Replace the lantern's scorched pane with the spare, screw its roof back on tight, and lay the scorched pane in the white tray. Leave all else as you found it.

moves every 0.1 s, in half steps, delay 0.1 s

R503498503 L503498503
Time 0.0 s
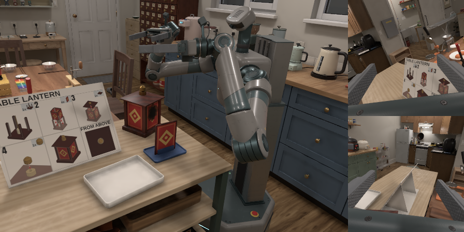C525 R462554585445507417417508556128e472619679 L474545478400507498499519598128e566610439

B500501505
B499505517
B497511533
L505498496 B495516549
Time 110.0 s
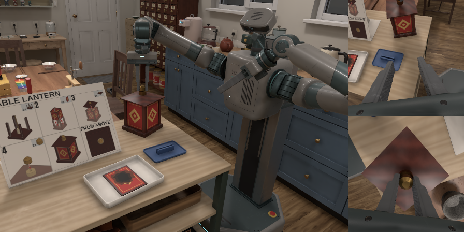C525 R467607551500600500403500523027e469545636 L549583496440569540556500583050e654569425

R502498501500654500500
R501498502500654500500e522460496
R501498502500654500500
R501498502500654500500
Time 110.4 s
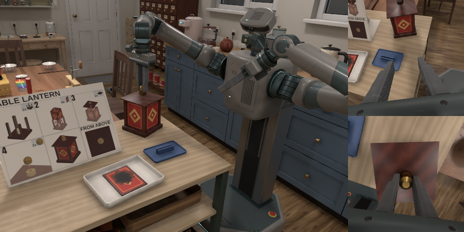C525 R467607551500600500442500582027e472538636 L549583496440569540556500583050e654569425

R501498502500654500500
R501498502500654500500e526456490
R501498502500654500500
R501498502500656500500
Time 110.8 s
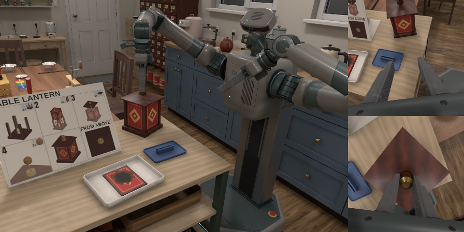C525 R467607551500600500521500598027e476532635 L549583496440569540556500583050e654569425

R501498502500656500500
R501498502500654500500e537450483
R501498502500646500500
R501498502500608500500
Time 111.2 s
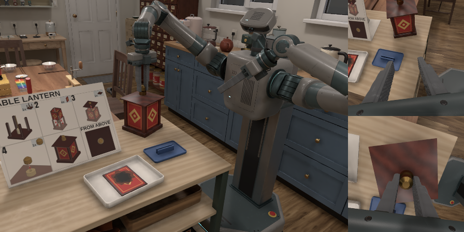C525 R467607551500600500591500541027e481524634 L549583496440569540556500583050e654569425

R501498502500564500500
hold
hold
hold
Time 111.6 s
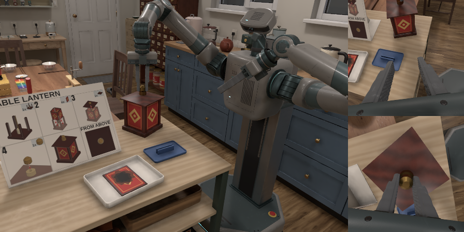C525 R467607551500600500599500514027e484521633 L549583496440569540556500583050e654569425

hold
R501498504501456502510
R501498504501410502500
R501498504500372500500
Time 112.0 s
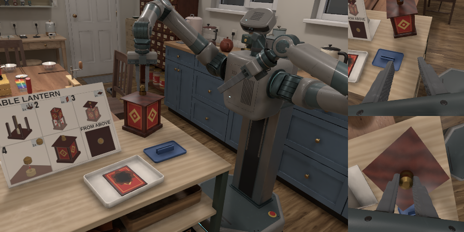C525 R467607551500600500597500523037e482523633 L549583496440569540556500583050e654569425

R501498502500358500500
R501498502500354500500e466546506
R501498502500354500500
R501498502500352500500
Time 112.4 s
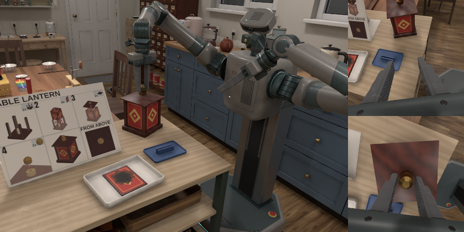C525 R467607551500600500555500583037e477530635 L549583496440569540556500583050e654569425

R501500504500352500500
R501500502500352500500e473542501
R501500502500352500500
R501498502500352500500
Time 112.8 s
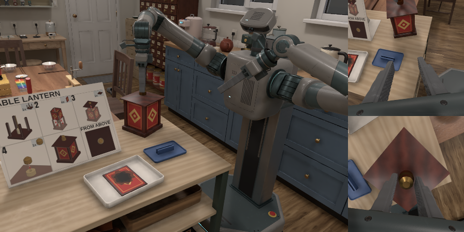C525 R467607551500600500479500598037e473537636 L549583496440569540556500583050e654569425

R502498501500352500500
R501498502500352500500e481538499
R501498504500352500500
R501500504500352500500
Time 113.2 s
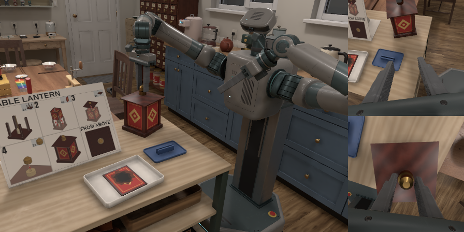C525 R467607551500600500415500553037e470543636 L549583496440569540556500583050e654569425

R502498501500358500500e484532496
R501500502500396500500
R501498502499446498478
R501498502500516500500
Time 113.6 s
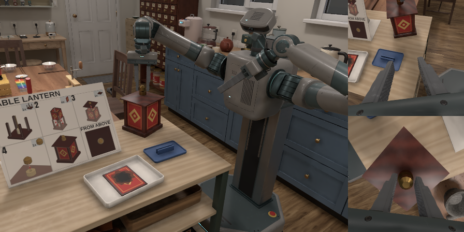C525 R467607551500600500401500484037e468547636 L549583496440569540556500583050e654569425

R501498502500572500500
R502498501500612500500e512474499
R502498501500630500500
R502498501500636500500
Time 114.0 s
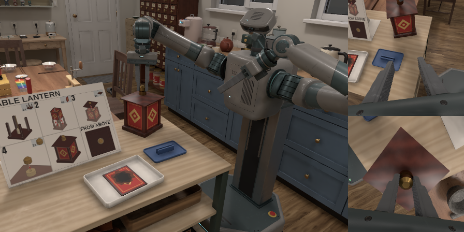C525 R467607551500600500402500521027e469544636 L549583496440569540556500583050e654569425

R501500502500636500500e516466498
R502500501500636500500
R501500502500636500500
R501500502500638500500
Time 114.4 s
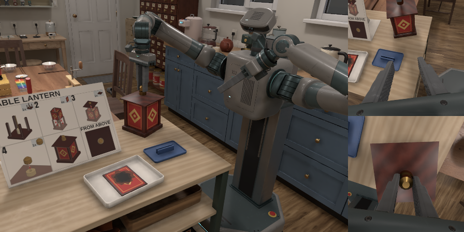C525 R467607551500600500441500581027e472539636 L549583496440569540556500583050e654569425

R502500501500638500500e522464496
R502500501500638500500
R502500501500634500500
R502500501500616500500
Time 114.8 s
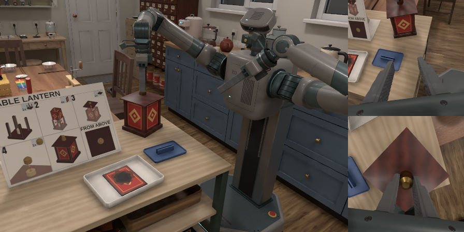C525 R467607551500600500511500599027e475533635 L549583496440569540556500583050e654569425

R502500501500594500500
R502500501500578500500
R502500501500568500500e516476491
R502500501500566500500
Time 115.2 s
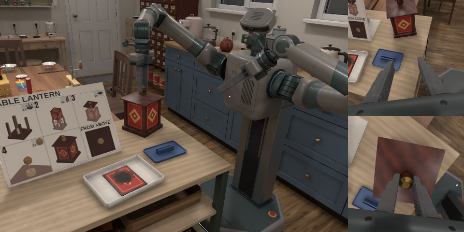C525 R467607551500600500559500580027e477529635 L549583496440569540556500583050e654569425

R502500501500562500500
R501500502500546500500
R501500502500528500500
hold
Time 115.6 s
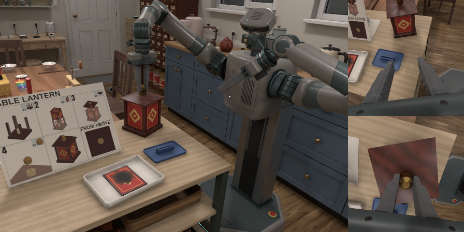C525 R467607551500600500580500559027e480526634 L549583496440569540556500583050e654569425

hold
hold
hold
R502500501500502500523
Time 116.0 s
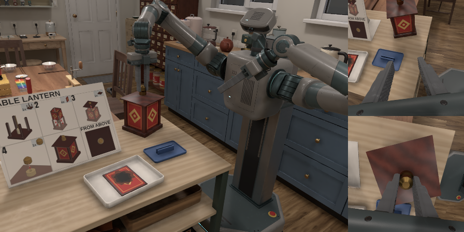C525 R467607551500600500582500557027e480526634 L549583496440569540556500583050e654569425

hold
hold
hold
R501484502
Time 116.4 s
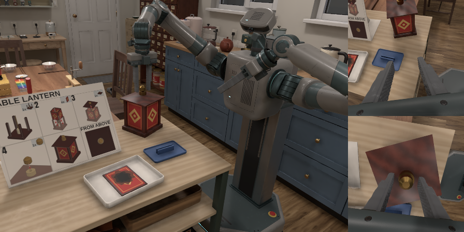C525 R467608551500600500583500556050e480526634 L549583496440569540556500583050e654569425

R501460502
R499436513494500500530
R497420532483500499500
R493426556470500496500
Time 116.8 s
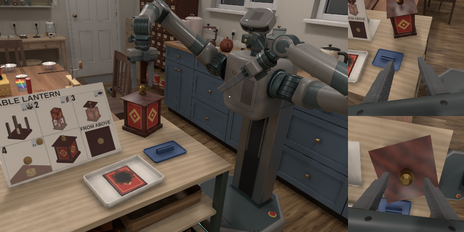C525 R467599553501600496583502556080e481525638 L549583495440569541556500583050e654569425

R492446573459500495500
R490464582452500493500
R489476584450500493500
R489480584450500493500
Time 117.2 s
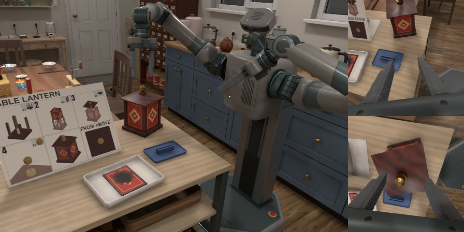C525 R465593565504596471583513554080e482533663 L549583496440569540556500583050e654569425

R489480584450500493500e513632661
R490480582454500492500
R491482577457500494500
R494484566463500494500
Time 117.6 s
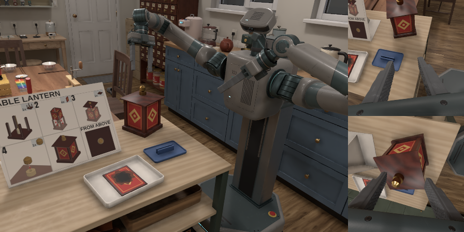C525 R464590576506587450584522550080e485553687 L549583496440569540556500583050e654569425

R496486551472500496500
R499490534480500497500
hold
R502496508
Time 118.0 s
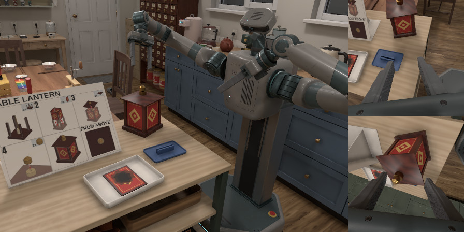C525 R463588583508579439584528547080e489564697 L549583496440569540556500583050e654569425

hold
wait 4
R504498499
hold
hold
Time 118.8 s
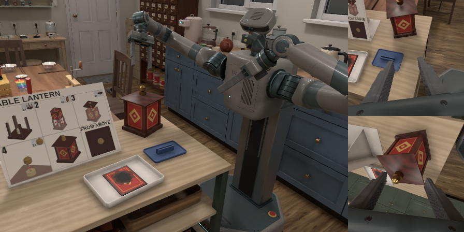C525 R463588583508579439584528547080e489565697 L549583496440569540556500583050e654569425

hold
hold
hold
hold
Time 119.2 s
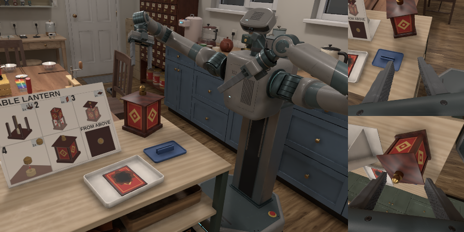C525 R463588583508579439584528547080e489565697 L549583496440569540556500583050e654569425

hold
hold
hold
hold
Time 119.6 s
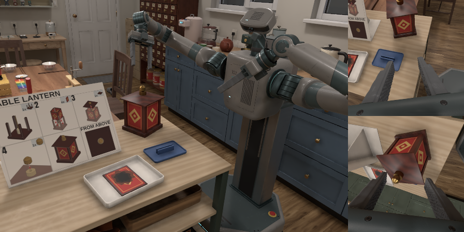C525 R463588583508579439584528547080e489565697 L549583496440569540556500583050e654569425

done
